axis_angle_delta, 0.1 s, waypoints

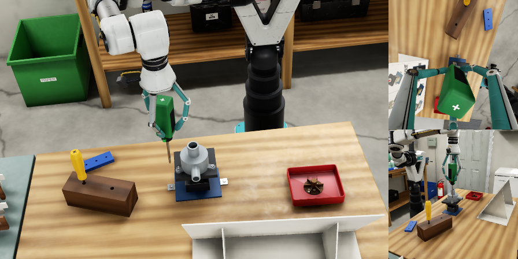R 627 -334 260, 0 -1 -100, -94 34 0, 38, tips 0 -21 197, 23 14 199, -25 14 199. Camera 1637 -219 1198, -73 -3 -68, 4 100 -8

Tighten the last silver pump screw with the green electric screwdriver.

position: -0.2 1.2 -0.8; rotation: 0.92 0.39 0.10 0.4; gripper: 2.3; thumb: 0.0 2.9 -1.0; index: -5.1 -2.3 -2.6; middle: 5.0 -2.3 -2.5
